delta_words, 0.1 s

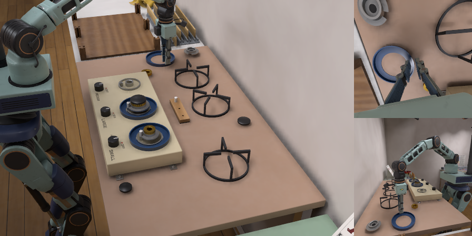R -45 927 1749, 0 100 0, 44 0 -90, 18. Base. Camera 966, 0 59 81, 100 0 0

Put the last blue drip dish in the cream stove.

R right 1 down 12 near 1 B500500500
